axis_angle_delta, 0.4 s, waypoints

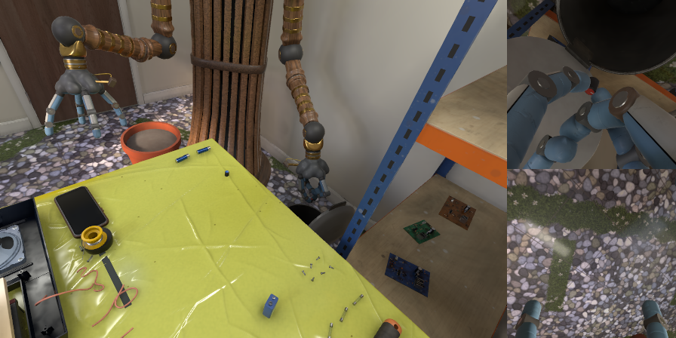R 526 -361 800, 29 10 -95, 70 -70 14, 195, tips 0 -110 179, 109 0 179, 0 109 179, -109 0 179. L 427 462 524, 30 18 -94, -79 -50 -35, 0, tips 0 -27 139, 14 -1 180, 0 -33 124, -13 1 179. Camera 1251 230 1331, -76 -2 -65, -11 99 10

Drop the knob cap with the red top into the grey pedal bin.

right position: 0.0 0.0 0.0
left position: -1.3 0.6 -8.9; rotation: 0.38 0.41 0.83 1.6; thumb: 0.0 -0.7 -1.8; index: -0.9 0.1 -0.5; middle: 0.0 -0.1 0.8; ring: 0.8 -0.1 -0.5
